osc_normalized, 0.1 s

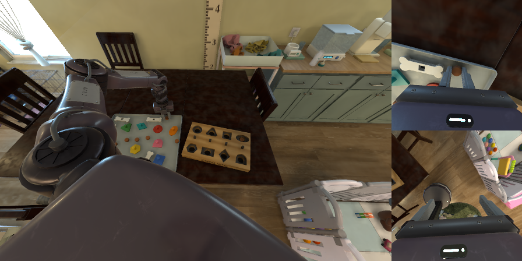R 431 -408 301, 0 0 -100, 0 -100 0, 110. L 463 513 21, 0 0 -100, 68 -73 0, 23. Base. Head 35 55. Camera 115 42 670, 47 33 -82, 57 -82 0

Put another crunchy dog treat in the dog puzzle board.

[0.001, 0.002, 0.000, 0.000, 0.000, 0.000, -1.00, 0.000, -0.034, 0.098, 0.000, 0.000, 0.000, 0.61, 0.000, 0.000, 0.000, 0.000, 0.000]
